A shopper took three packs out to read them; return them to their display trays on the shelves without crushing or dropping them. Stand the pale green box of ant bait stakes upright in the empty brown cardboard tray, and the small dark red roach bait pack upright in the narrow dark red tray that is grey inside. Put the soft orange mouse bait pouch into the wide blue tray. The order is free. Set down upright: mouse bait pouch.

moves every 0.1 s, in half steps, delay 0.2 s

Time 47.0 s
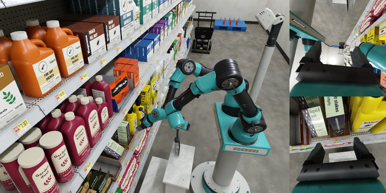C533 R486744534432569522531500595083 L556714495532571563411500546085

L502604511518472495500
L503604514515474495500
L504604517514478497500
L503604521514480497500
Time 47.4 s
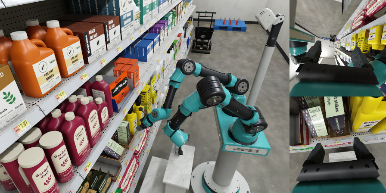C533 R486744534432569522531500595083 L557737498521560577403500526085

L501604524511484498500
L502604530507488500500
L503600533504492501500
L504594534503494499500
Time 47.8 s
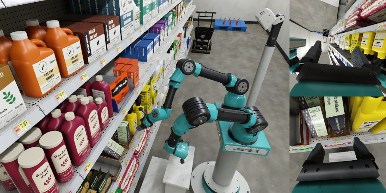C533 R486744534432569523531500595083 L557760503511552585401500513085

L504584531503496499500
L503566525
L501548520
L501522510
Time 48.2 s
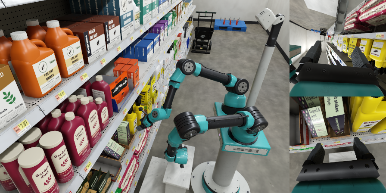C533 R486744534432569523531500595083 L558780510508550586400500509085

hold
hold
L500500500
hold
L499502504500500500490
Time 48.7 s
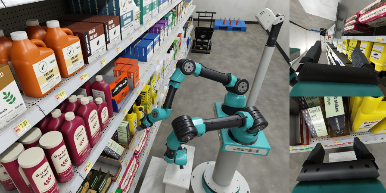C533 R486744534432569523531500595083 L558785512508550586400500509085

L500506512
L502512523
L503516533
L503520543
L504522545
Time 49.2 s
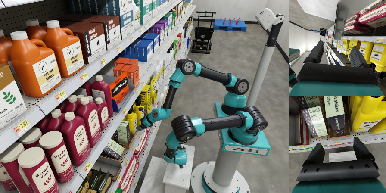C533 R486744534432569523531500595083 L558786515508550586400500509075

L503524547
L502522542
L503518535
L503514528
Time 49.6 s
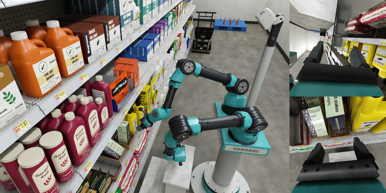C533 R486744534432569523531500595083 L559791525508550586400500509075

L501510517
L500504507
hold
hold
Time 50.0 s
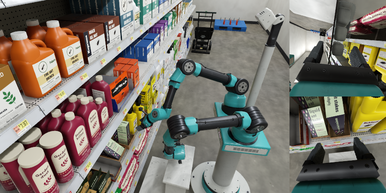C533 R486744534432569523531500595083 L559794531508550586400500509075

L500500500500500500460
L500500500500500500460
L500500500500500500460
L500500500500500500468
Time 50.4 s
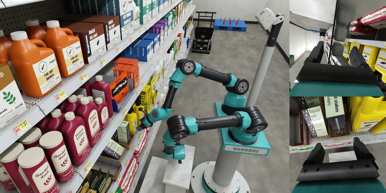C533 R486744534432569523531500595083 L559794531508550586400500509069

hold
hold
hold
hold
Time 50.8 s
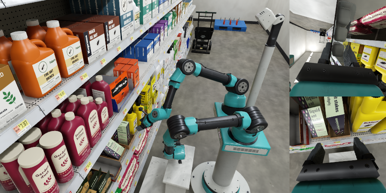C533 R486744534432569523531500595083 L559794531508550586400500509035

hold
L500500500500500500497
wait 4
L498486499
L497472498500498500500
L489456491499496502500
L479446484500492500500
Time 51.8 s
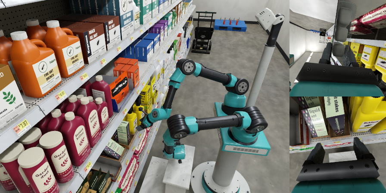C533 R486744534432569523531500595083 L559792531508550586400500509034

L464442474500484500500
L450444463500478500500
L435448453500474500500
L427452448500470500500
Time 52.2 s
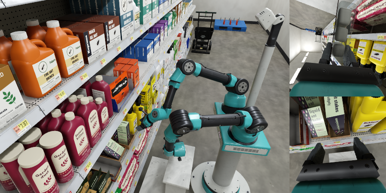C533 R486744534432569522531500595083 L553781526499551586400500499034

L422456444502468501500
L420458443502468501500
L418462442500466500500
L418466439500466500500
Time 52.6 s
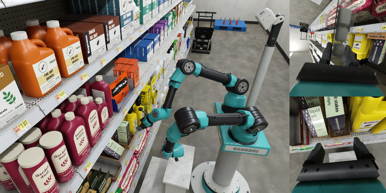C533 R486744534432569522531500595083 L537770515480550584403500477034

L415470436500464500500
L416474438500464500500
L414478437500464500500
L413482436502464501500
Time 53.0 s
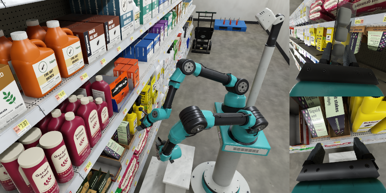C533 R486744534432569522531500595083 L519763501459550576412500453034

L415486436502466501500
L415490433500464500500
L414492434499464502500
L415494436499464502500
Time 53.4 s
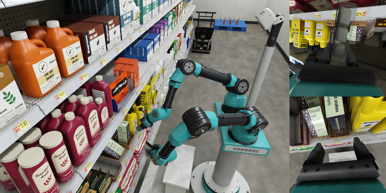C533 R486744534432569522531500595083 L500759487441550563427500432034

L417498434500464500500
L417500434500464500500
L422502437500466500500
L432502446500470500500
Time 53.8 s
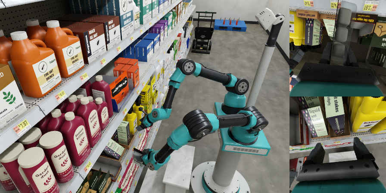C533 R486744534432569523531500595083 L482758473426550545448500414034

L446502455500476500500
L463504469500482500500
L479502484
L493500496
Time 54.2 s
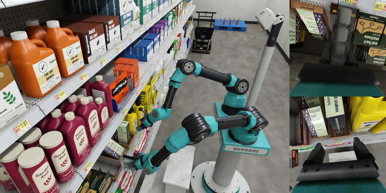C533 R486744534432569523531500595083 L468759462419550529466500406034

hold
hold
L486502507
L466502511
L448502518499500502500
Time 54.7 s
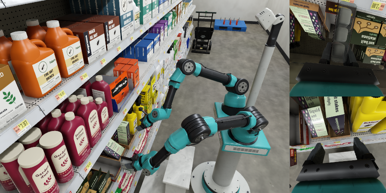C533 R486744534432569523531500595083 L467759460418550527469500405034

L434502521
L422502528
L422502525498498499500
L424502525
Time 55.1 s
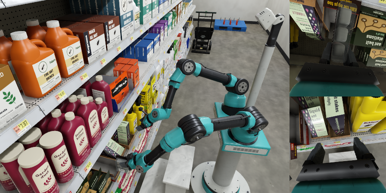C533 R486744534432569523531500595083 L456759464418550527469500405034

L431504522
L442510520
L451516516
L462526511
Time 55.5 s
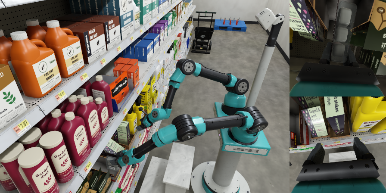C533 R486744534432569523531500595083 L438761470418550527469499405034

L474536507
L486542503
L493542503
L497536501
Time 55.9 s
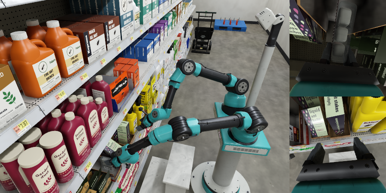C533 R486744534432569523531500595083 L431766472418550527469499405034

L500526500
L499512497
hold
L500500500
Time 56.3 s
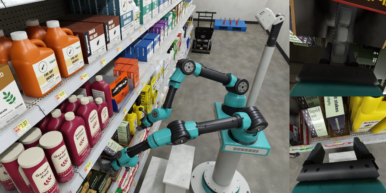C533 R486744534432569523531500595083 L431773472418550526469499405034

hold
hold
L500502500
L500506500
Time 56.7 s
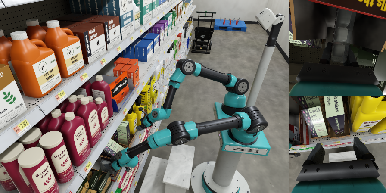C533 R486744534432569523531500595083 L431774472418550526469499405034

L500510500
L498510499
L500510500
L502500501
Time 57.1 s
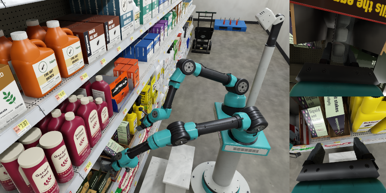C533 R486744534432569523531500595083 L430775472418550526469499405034

hold
L500500500
hold
hold
hold
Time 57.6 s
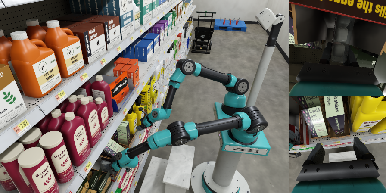C533 R486744534432569523531500595083 L431775472418550526469499405034

L500500500500500500520
hold
hold
hold
hold
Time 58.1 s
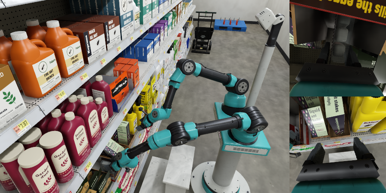C533 R486744534432569523531500595083 L431775472418550526469500405052

hold
L504496498
L509492497
L519484493
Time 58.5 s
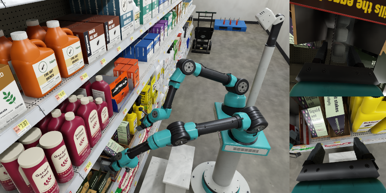C533 R486744534432569523531500595083 L431775472418550526469500405054

L530478491
L539474487
L548472486
L557472482
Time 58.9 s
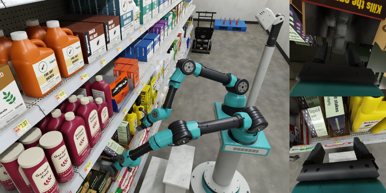C533 R486744534432569522531500595083 L436771471417550526469499405054

L566476479
L570482476
L572484478
L565488480
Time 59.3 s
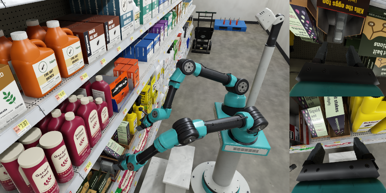C533 R486744534432569522531500595083 L448766466417550526470499405054

L550492485
L532496492
L514500497
L503500499
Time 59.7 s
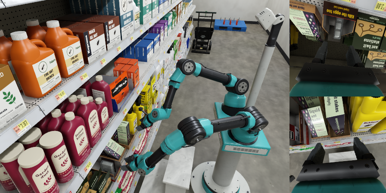C533 R486744534432569522531500595083 L461764462417550526470499405054

hold
hold
hold
hold
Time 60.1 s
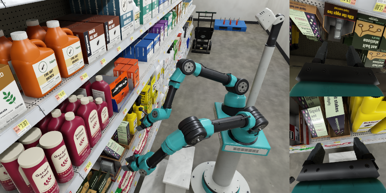C533 R486744534432569523531500595083 L462763462417550526469499405054

hold
hold
hold
hold
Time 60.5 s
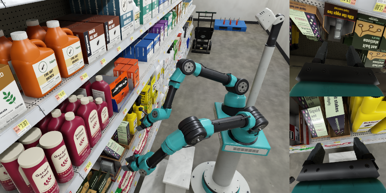C533 R486744534432569523531500595083 L462764462418550526469499405054

hold
hold
hold
hold
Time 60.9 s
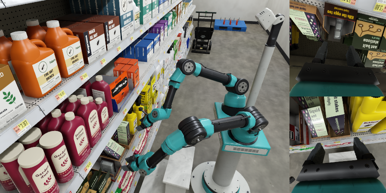C533 R486744534432569523531500595083 L462764462418550526469499405054

done
